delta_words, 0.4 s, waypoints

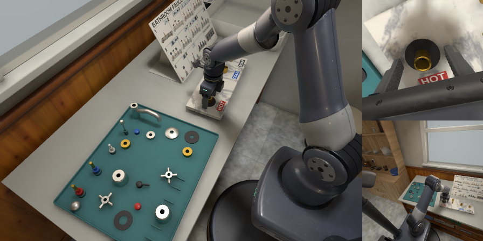R 105 694 617, -1 100 0, 50 0 86, 72. Base. Camera 749, -1 81 59, 100 2 0

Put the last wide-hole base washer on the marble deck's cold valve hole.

R left 13 up 45 near 19 cw 2 B500500500
